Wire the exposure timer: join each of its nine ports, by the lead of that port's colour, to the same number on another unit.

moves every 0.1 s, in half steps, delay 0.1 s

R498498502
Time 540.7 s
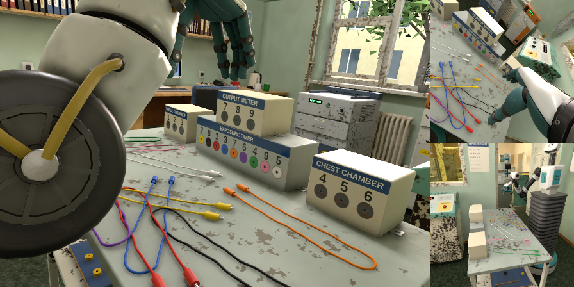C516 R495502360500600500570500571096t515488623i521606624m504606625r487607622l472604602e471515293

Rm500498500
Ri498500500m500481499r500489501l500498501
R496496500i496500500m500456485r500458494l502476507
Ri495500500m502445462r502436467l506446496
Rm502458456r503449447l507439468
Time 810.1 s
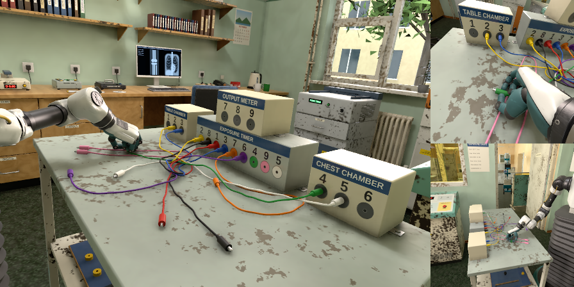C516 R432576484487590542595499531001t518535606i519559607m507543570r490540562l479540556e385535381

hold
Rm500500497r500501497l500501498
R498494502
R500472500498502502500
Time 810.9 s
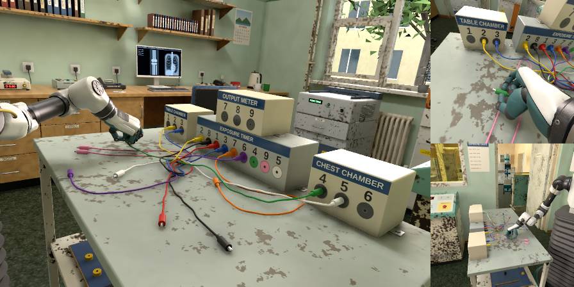C516 R434568483487590542597503524001t518535606i518558608m507544563r490542557l478541551e390532381

R591460474500564526500t502512493i503488493
R597470470504570526500t502515491i503485491r500501499
R595474472506570525500t501512493i501487492
R587478473510564523500t502515491i499485490
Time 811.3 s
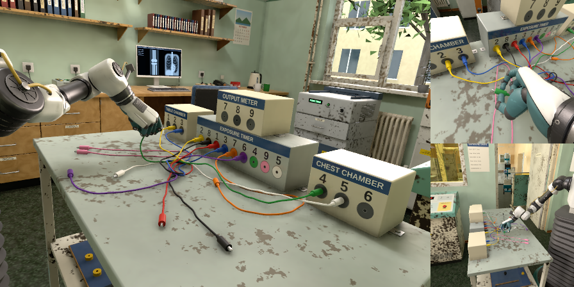C516 R449560479491588547598517487002t519535606i522558608m507545563r490542556l478542551e409522382

R574478476510554519500t502517489i499483488
R556484481509542513500t504520487i497482486
R539488487505530508500t504519488i502481487
R518492496504516504500t503514492i503486491m500501499r500501499l500501499
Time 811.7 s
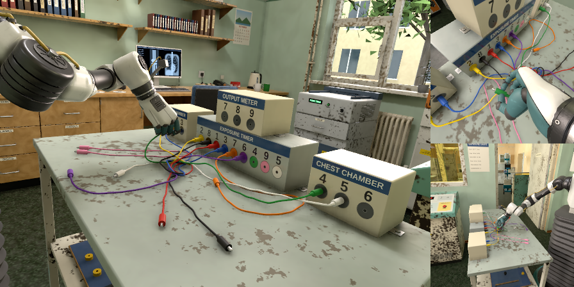C516 R468556474500583555579534449001t518535606i519558608m507545563r490543556l478542551e422510383

R506494499t502510494i502489493
hold
Rm500499500l500500501
hold
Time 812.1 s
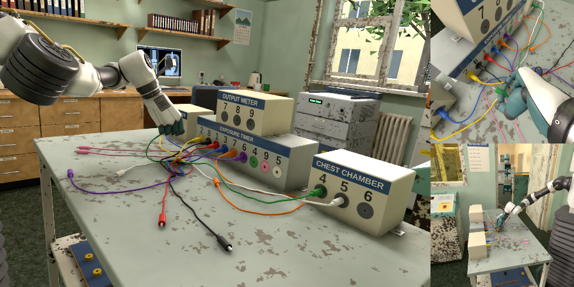C516 R471555473503582557575536444002t519535606i518557608m507546562r490544555l478543550e423508383

hold
hold
B499499501
B497497502
B494493504
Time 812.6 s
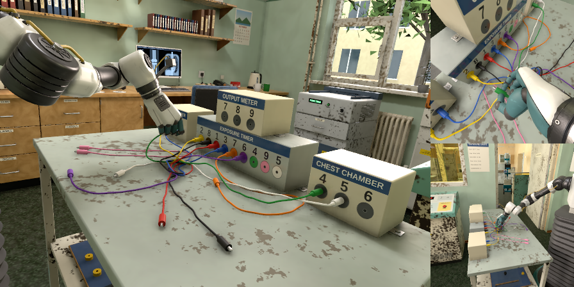C516 R471555473502582557575536444002t519534606i518557608m507545562r490544555l478543551e423508383

B491488506
B487484508
B484480510
B481477512
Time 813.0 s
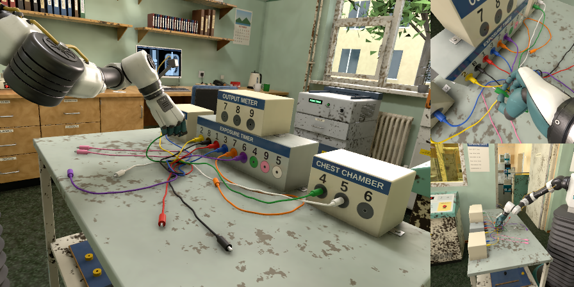C516 R473555471501582557576536446002t519534606i518557608m507545562r490544555l478543551e427508380

B479473514
B477471515
B475468516
Rt500511495m500500501r500500501l501499500 B474467517
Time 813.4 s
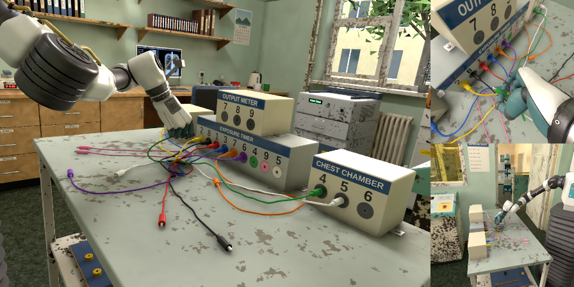C516 R479555465499582557578536449002t519534606i518557608m507545562r490544555l478543551e436508374

B473465518
B472464519
B471464519
B471464519
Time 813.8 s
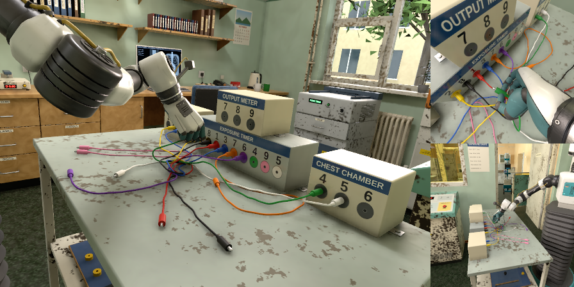C516 R487555458496582556580536453002t519534606i518557608m507545563r490543556l478542551e448508365

B472465519
B473466518
B474467517
B476470515
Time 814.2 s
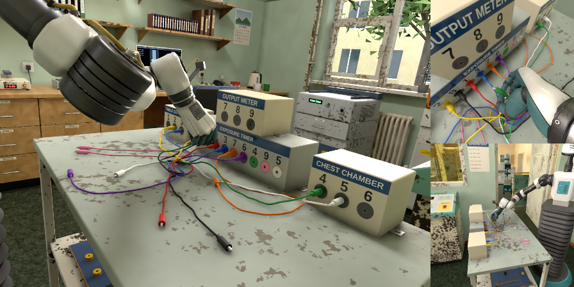C516 R495555452493582556583536457002t519534606i518557608m507545563r490543556l478542551e461508357

B478472515
B480475513
B483478512
B486482509
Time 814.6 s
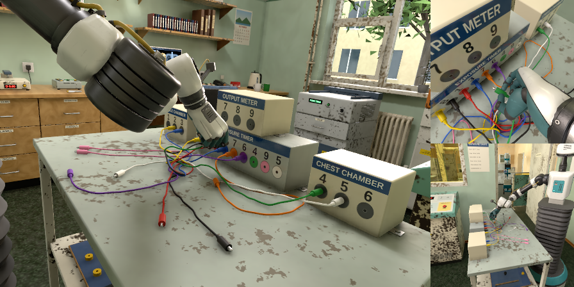C516 R501555447491582556585536461002t519534606i518557608m507545563r490543556l478542551e472508351

B489486508
B491489505
B495493504
hold
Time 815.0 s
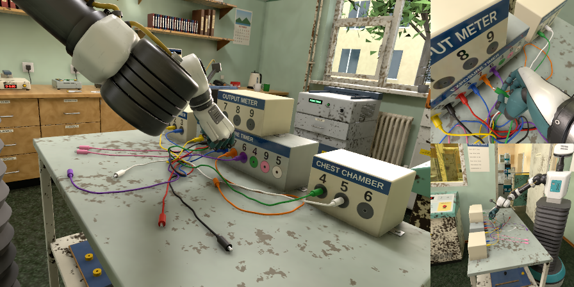C516 R504555446490582556585536462002t519534606i518557608m507545563r490543556l478542551e478508348

hold
hold
hold
hold
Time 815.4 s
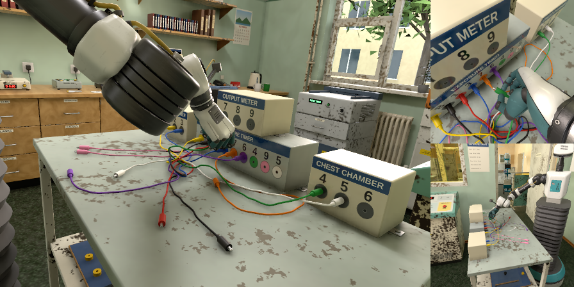C516 R504555446490582556585536462002t519534606i518557608m507545563r490543556l478542551e479508348

hold
hold
hold
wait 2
R509498487500512502500
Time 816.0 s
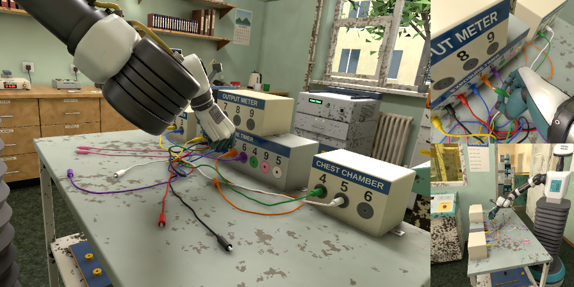C516 R505555446490582556585536462002t519534606i518557608m507545563r490543556l478542551e479508348

R522500472502526504500
R532500457501538506500
R532502451503544506500
R540512453503550508500
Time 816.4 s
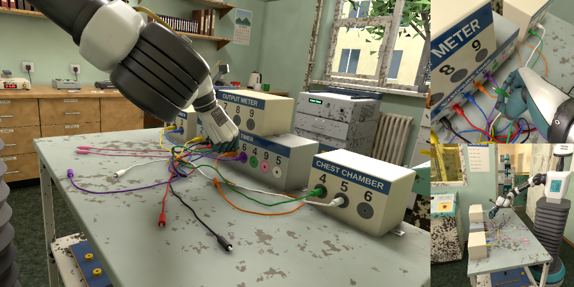C516 R509555441496582557578539451002t519534606i518557608m507545563r490543556l478542551e483502345

R547526464505550506500
R549540490504536504500
R543548512502518502500t501512494i503488492
R528544520500506502500
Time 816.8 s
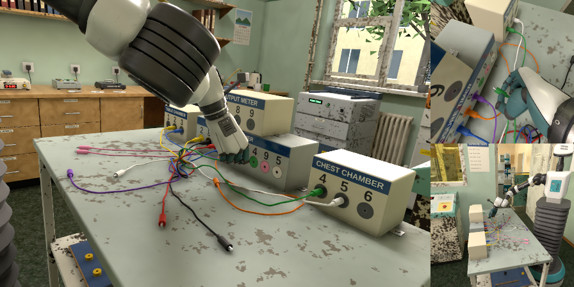C516 R519560434511580559557544431002t519534606i518557608m507545563r490543556l478542551e483501345

R515530517t501515492i503486490
R505514510t500514493r500500499
Rt500511495i502489493
R498498500
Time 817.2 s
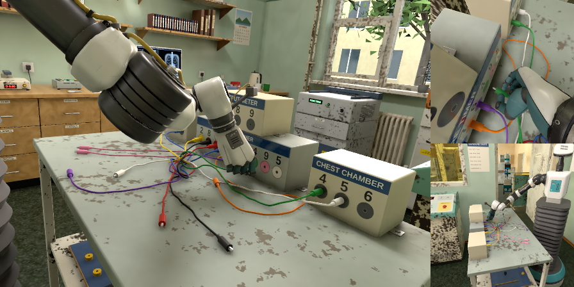C516 R523568437512580559555544429002t518535606i519557608m507545563r490543556l478542551e476512351

hold
hold
R498496500
hold
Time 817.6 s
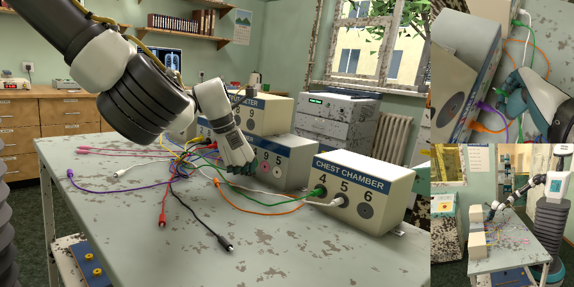C516 R523568437512580559555544429002t518534606i518557608m507545563r490543555l478542550e475513352

hold
hold
hold
hold
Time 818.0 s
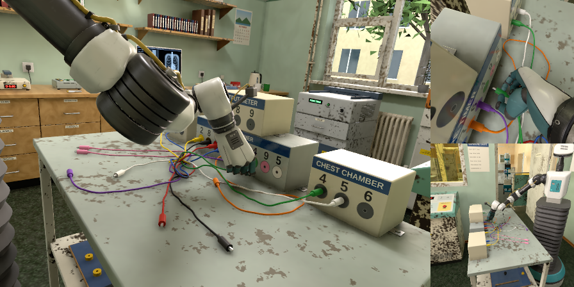C516 R523568437512580559555544429002t518534606i518557608m507545563r490543555l478542550e475513352

hold
hold
R504496502502496498500
R509494507502492496500
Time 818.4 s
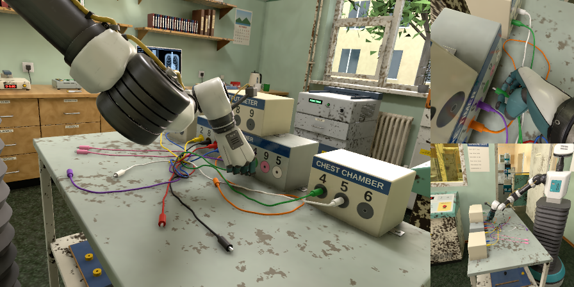C516 R523568438512580559555544429002t518534606i518557608m507545563r490543555l478542550e475513352

R511494507503488494500
R511494509504488494500
R509496507
R507496507
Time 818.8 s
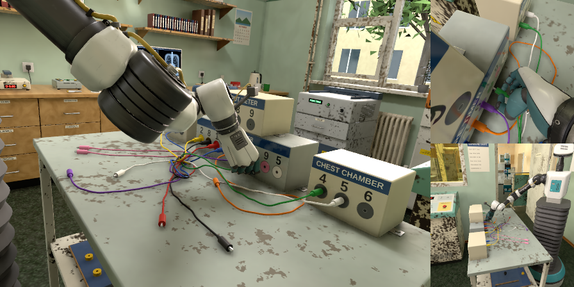C516 R526567439510578562562544435002t518534606i518557608m507545563r490543555l478542550e476512351

R503494506
R502492504
R502488502t501512494i503488492
R502488502t501514492i503485490
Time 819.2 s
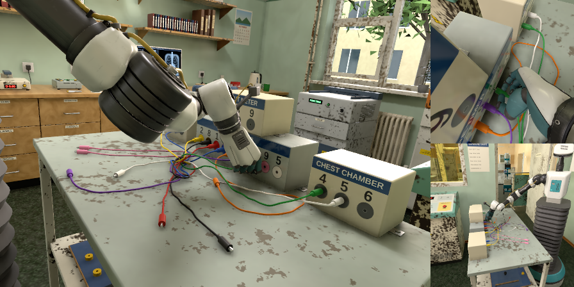C516 R527567440510578562562544435002t518535606i518558608m507545563r490543555l478542550e476512352

R504488502t502517491i504483488
R504490502t503519489i505481486
R504490504498506502500t504521487i505479484
R503490506496514504500t504523485i506478482
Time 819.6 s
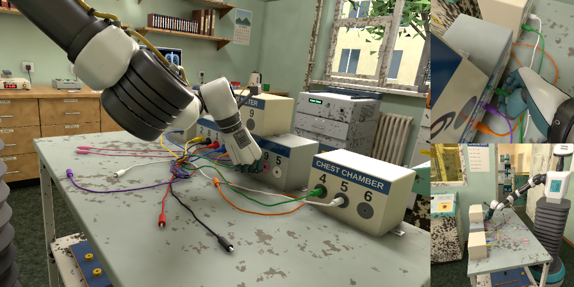C516 R527566440509578562561544435002t517535606i518558608m507545563r490543555l478542550e477511352

R505490508496518506500
R505492510496518506500
R509492511496514504500
R511492509498510502500
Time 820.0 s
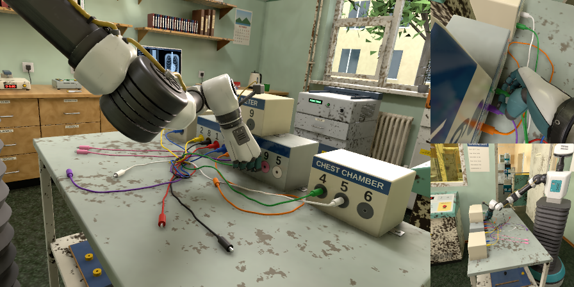C516 R527566441513581557551544426001t516535606i518557608m507545563r490543555l478542550e475514358

R513492509
R515492511
hold
R511492509t505523484i505478483
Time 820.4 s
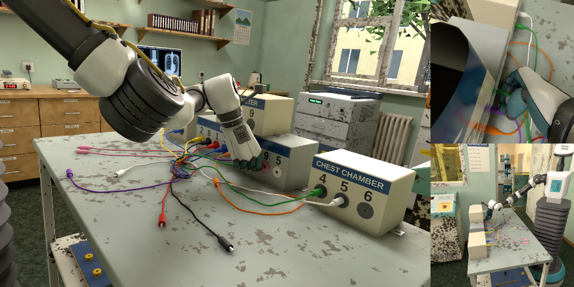C516 R529566441514581557549544425001t515535606i518558608m507545563r490543555l478542550e473515361

hold
hold
hold
hold
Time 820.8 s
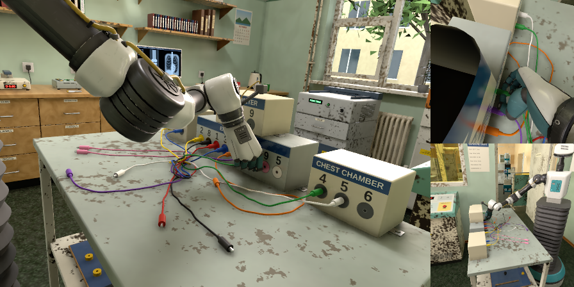C516 R529566441514581556549544424001t514536606i518558608m507545563r490543555l478542550e473515361

hold
R500492502
R494494497
R492494497
hold
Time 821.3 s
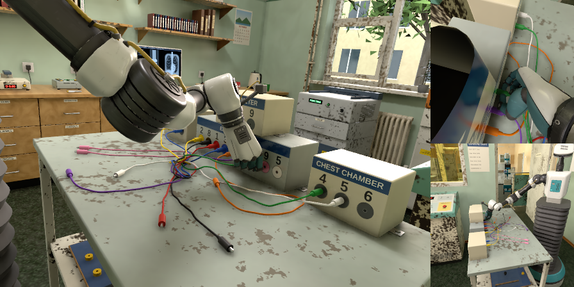C516 R529566441514581557549544425001t515536606i519558609m507545563r490543555l478542550e474515360

Rt506521485i505479483
Ri505478483
Rt505523484i505478482
hold
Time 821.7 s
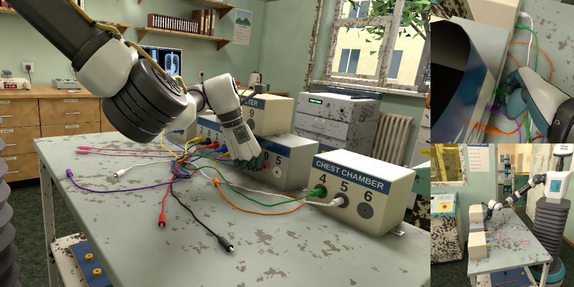C516 R528566441514581557549544425001t517536606i518558609m507545563r490543555l478542550e474515360

hold
R498496498
hold
hold
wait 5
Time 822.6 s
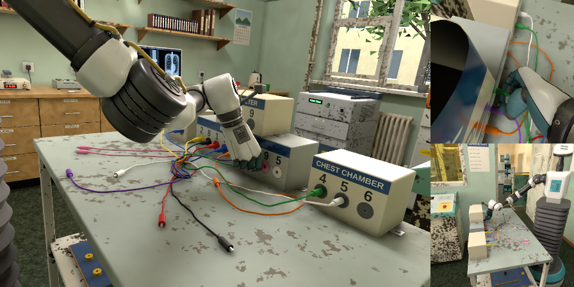C516 R528566441514581557549544425001t517536606i518558609m507545563r490543555l478542550e474515360

Rt503517490i504483488
Rt501505497i501494497
Rt500499500i500501500
Rt500496501i500504500
Rt500495501i499507500r500500501
Rt500493500i499508499m500499505r500499502l500499501
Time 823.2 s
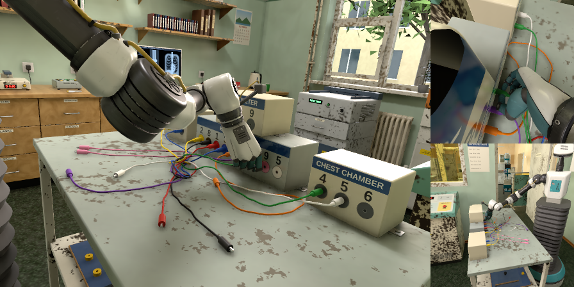C516 R528566441514581557549544425003t516534606i518559609m507545563r490543555l478542550e474515360

Rt501496499i500504499m500498507r500498506l500498505
Ri500501499m500499508r500499504l500499504
Rt501501500i500499500m500500506r500498506l501499506
Rm500500504r500499505
